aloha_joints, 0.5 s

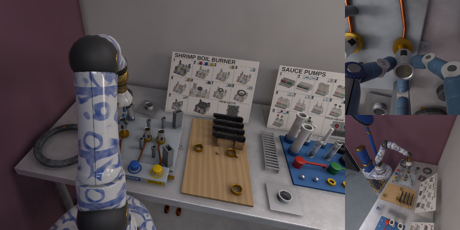R joints -17 24 -1 100 0 56 -50, 502 130 99, 0 0 -100, 40 92 0, 24, tips 0 -18 146, 19 11 145, -17 11 146. Torso joints 448. Base. Camera -159 -168 701, 77 11 -62, 18 -98 6
[-0.299, 0.422, -0.014, 1.740, 0.001, 0.978, -0.874, 0.17, 0.000, -0.018, 0.146, 0.019, 0.011, 0.145, -0.017, 0.011, 0.146, 0.448, 0.000, 0.000, 0.000]

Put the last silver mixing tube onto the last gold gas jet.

[-0.295, 0.439, -0.013, 1.770, 0.001, 0.932, -0.877, 0.06, 0.000, -0.007, 0.140, 0.003, 0.002, 0.138, -0.001, 0.002, 0.138, 0.448, 0.000, 0.000, 0.000]
